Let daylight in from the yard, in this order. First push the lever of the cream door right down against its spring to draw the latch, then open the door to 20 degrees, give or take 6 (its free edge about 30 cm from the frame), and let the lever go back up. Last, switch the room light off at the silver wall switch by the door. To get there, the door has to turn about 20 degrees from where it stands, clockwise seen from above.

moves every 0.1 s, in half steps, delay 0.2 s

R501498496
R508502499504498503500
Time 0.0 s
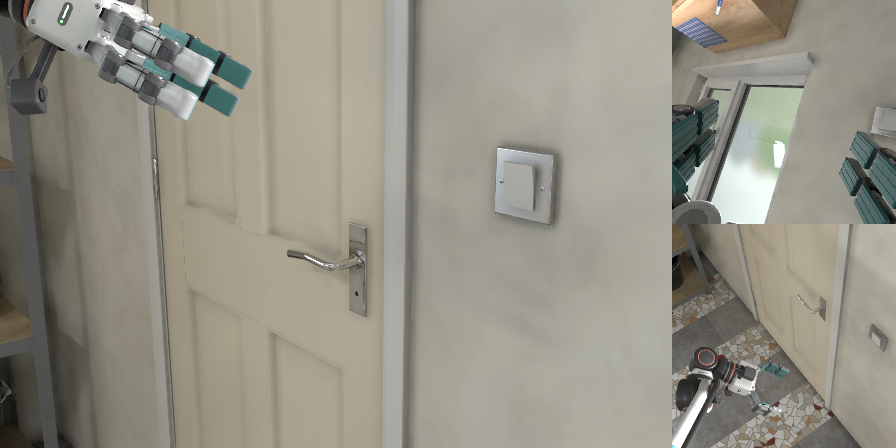C514 R480512412587547487510509599120e425424319

R519506505508496503500
R535512511513494506500
R550520518521492511500
R560524521528490514500
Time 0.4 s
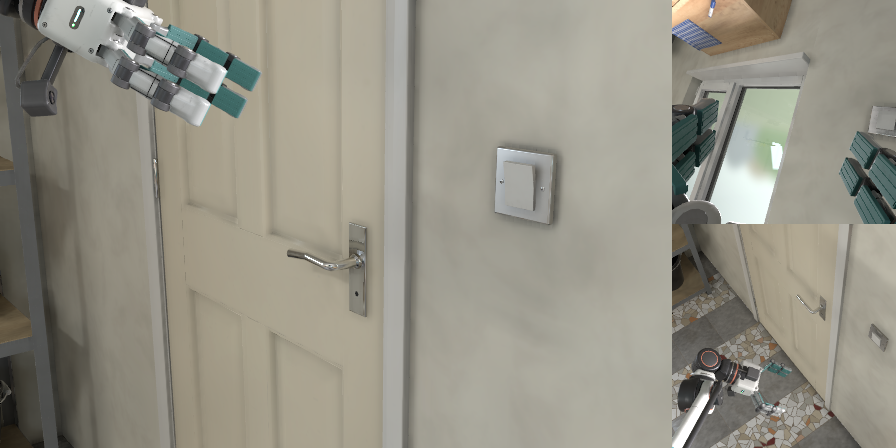C514 R484514414586550491508504600120e424424318

R560522521532490513500
R558520521535490511500
R553518522535488511495
R547516523535488511500
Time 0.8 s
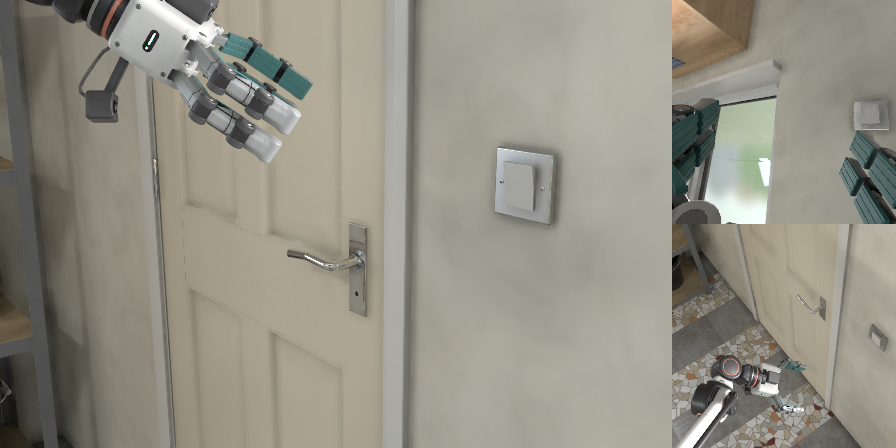C514 R497520419581558509502482598120e420425315

R541516524535488509491
R538516528535490507500
R533516533535490507489
R525520546535490509500
